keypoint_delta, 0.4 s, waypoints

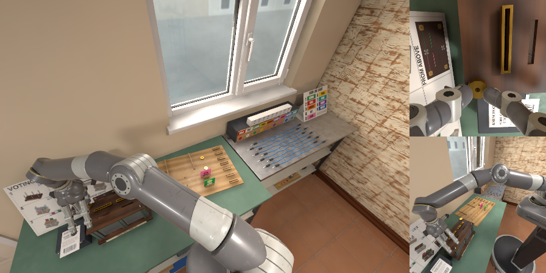R -566 769 325, 0 100 0, 37 0 -93, 12, tips 0 -18 176, 30 125 157, 0 16 178, -30 122 159. Base. Camera 963, 0 70 71, 100 0 0

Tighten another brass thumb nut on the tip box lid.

R500509500495500504504500498t500500500i500501500m500500500r500503497
